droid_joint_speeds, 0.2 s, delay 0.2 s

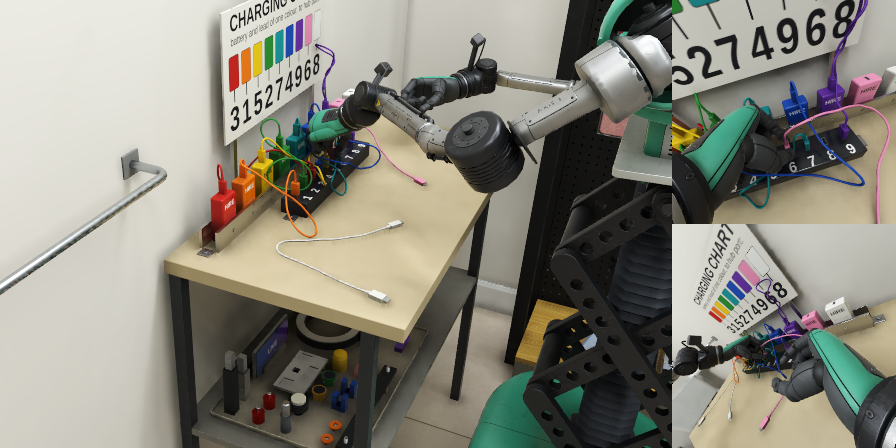R joints 7 26 -2 86 105 -53 -1, 502 -169 112, 0 98 -21, 100 0 0, 14, tips 15 26 124, 15 67 125, 7 43 74, -10 40 66, -21 39 59. L joints 52 23 -62 75 31 -44 64, 616 13 59, 8 -42 -91, -100 -6 -6, 2, tips 16 -35 124, 16 -59 126, 6 -45 62, -10 -43 56, -22 -42 51. Torso joints 309. Base. Camera 28 1398 744, 33 -80 -50, -92 -40 4

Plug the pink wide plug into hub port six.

[0.00, 0.00, 0.00, 0.00, 0.00, 0.00, 0.00, 0.86, 0.000, 0.000, 0.000, 0.000, 0.000, 0.000, 0.000, 0.000, 0.000, 0.000, 0.000, 0.000, 0.000, 0.000, 0.000, 0.00, -0.01, 0.00, -0.03, 0.00, 0.01, -0.01, 1.00, 0.000, 0.000, 0.000, 0.000, 0.000, 0.000, 0.000, 0.000, 0.000, 0.000, 0.000, 0.000, 0.000, 0.000, 0.000, 0.000, 0.000, 0.000, 0.00]
